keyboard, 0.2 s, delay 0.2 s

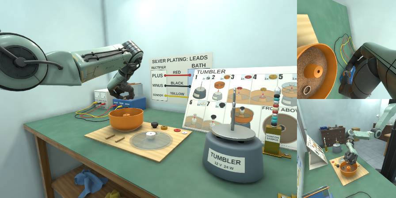R -115 131 755, 27 77 57, -90 0 43, 7, tips 23 37 129, 24 72 131, 8 54 75, -13 51 67. Camera 272, -1 18 98, 100 4 0

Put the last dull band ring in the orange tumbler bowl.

> d4 f18 w5 i1 q3 x7
